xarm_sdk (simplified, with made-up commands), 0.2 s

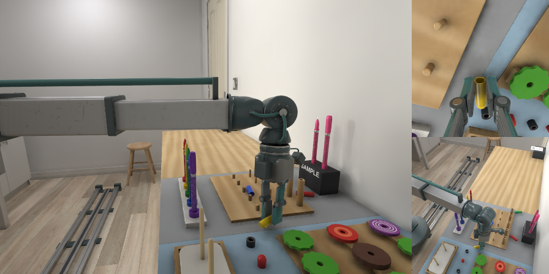R 913 -162 854, -5 -11 -99, 49 -87 8, 14. Base. Camera 701 -599 1141, 14 96 -22, 99 -15 -2
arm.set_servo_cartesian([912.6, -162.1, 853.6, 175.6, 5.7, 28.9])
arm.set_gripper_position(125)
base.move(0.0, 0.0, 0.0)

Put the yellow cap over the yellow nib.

arm.set_servo_cartesian([906.4, -157.1, 917.0, 155.0, 9.7, 29.7])
arm.set_gripper_position(0)
base.move(0.0, 0.1, 0.0)
